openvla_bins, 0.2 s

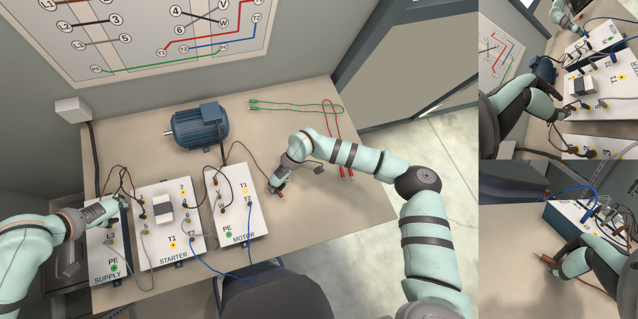R 132 105 788, 10 56 83, -84 49 -22, 1, tips 13 30 103, 14 51 104, 5 36 61. L -294 137 573, -6 33 94, -67 69 -28, 10, tips 13 -23 104, 13 -55 106, 6 -37 62. Base. Camera 781, 6 -33 -94

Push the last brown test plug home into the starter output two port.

127 128 128 104 141 122 30 128 123 130 127 133 130 128 128 130 128 128 128 128 128 128 32 128 128 128 128 128 128 128 128 128 128 128 128
